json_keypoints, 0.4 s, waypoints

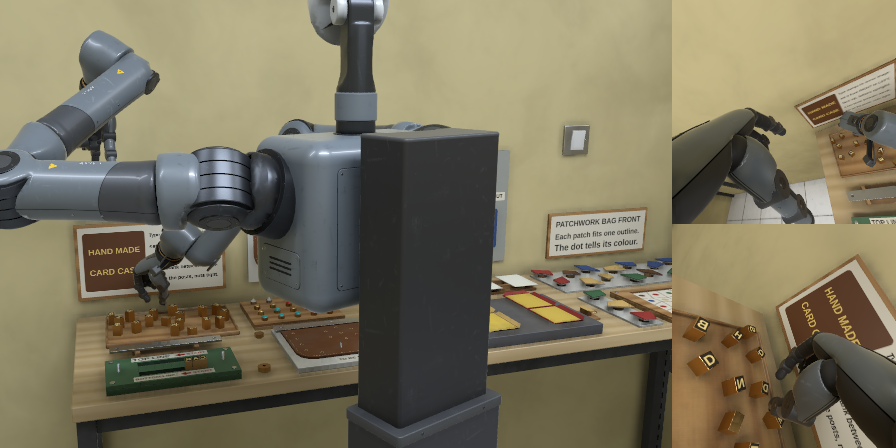R 742 32 60, 23 -25 -94, 92 38 12, 13, tips 17 26 124, 25 67 125, 6 44 75, -13 40 67. L 570 207 414, 0 0 -100, -100 0 0, 71, tips 17 13 122, 29 -105 124, 6 -44 75, -13 -40 67. Base. Camera -787 705 578, 77 -61 -21, -62 -78 0
{"right": {"points": [714.3, 62.5, 172.9, 727.0, 25.8, 58.1, 756.9, 38.4, 62.1], "thumb": [17.0, 25.9, 123.6], "index": [25.3, 66.5, 124.7], "middle": [5.6, 43.8, 75.0], "ring": [-13.1, 40.3, 66.8]}, "left": {"points": [569.8, 207.0, 534.3, 524.3, 207.0, 414.3, 615.2, 207.1, 414.2], "thumb": [16.9, 13.0, 121.8], "index": [29.0, -104.9, 123.5], "middle": [5.6, -43.8, 75.3], "ring": [-13.1, -40.3, 66.9]}, "base": [0.0, 0.0, 0.000]}

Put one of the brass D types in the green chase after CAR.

{"right": {"points": [714.8, 63.8, 169.8, 726.7, 28.1, 54.7, 756.8, 40.8, 58.6], "thumb": [16.2, 25.8, 123.8], "index": [25.0, 66.4, 124.7], "middle": [5.6, 43.8, 74.4], "ring": [-13.3, 40.3, 66.2]}, "left": {"points": [569.7, 207.3, 534.2, 524.3, 207.3, 414.2, 614.9, 207.3, 414.2], "thumb": [16.9, 12.7, 122.0], "index": [29.1, -105.0, 123.5], "middle": [5.6, -44.1, 75.5], "ring": [-12.9, -40.4, 66.8]}}
